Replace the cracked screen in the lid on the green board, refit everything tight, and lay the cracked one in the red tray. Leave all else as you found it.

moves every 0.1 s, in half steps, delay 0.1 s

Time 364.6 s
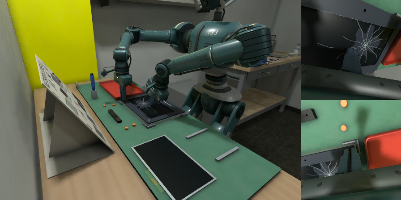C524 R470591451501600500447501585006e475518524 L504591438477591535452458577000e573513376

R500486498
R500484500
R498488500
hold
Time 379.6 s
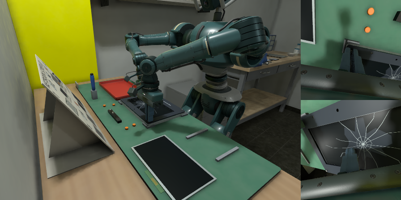C524 R504592438524590464452543576000e474527530 L502590401500600499447501585006e569507379

L500490500
hold
hold
hold
hold
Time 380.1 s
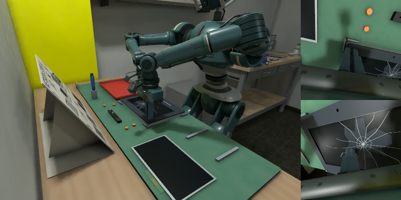C524 R504592438524590464452543576000e474527530 L502587401500600499447501585006e569505380

hold
L498502498
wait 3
L474498505
L446496510
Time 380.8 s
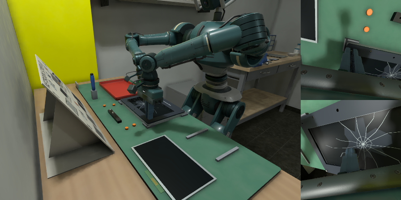C524 R504592438524590464452543576000e474527530 L501587401500600499447501585006e568506381

L420496515
L404498515
L403502517
L410504515
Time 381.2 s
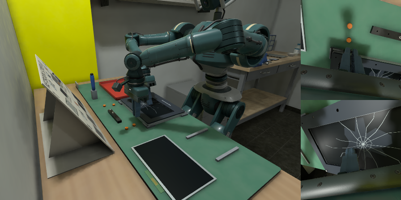C524 R504592438524590464452543576000e474527530 L486586404501600499447501585006e557510389

L430506510
L452508508
L474508503
hold
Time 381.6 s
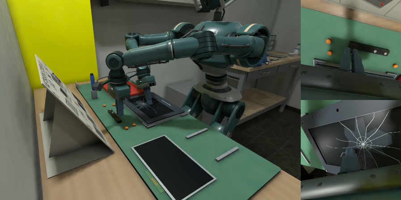C524 R504592438524590464452543576000e474527530 L471587407501600499447501585006e545518404

hold
hold
hold
L500510500
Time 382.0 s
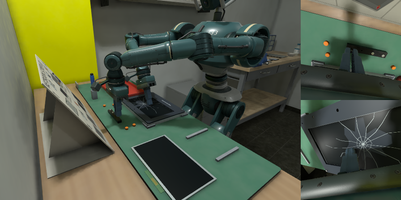C524 R504592438524590464452543576000e474527530 L470588407500600499447501585006e544519405

L502520502
L502522502
L500514500
L498508498
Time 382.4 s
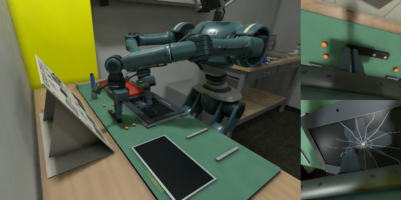C524 R504592438524590464452543576000e474527530 L470591407500600499447501585006e544520405

hold
hold
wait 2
L500504500500500500516
hold
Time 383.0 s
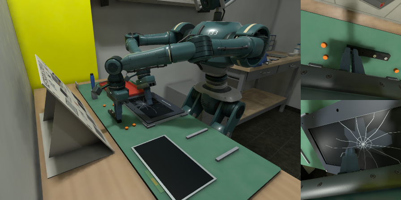C524 R504592438524590464452543576000e474527530 L470592407500600499447501585008e544521405

hold
hold
hold
hold
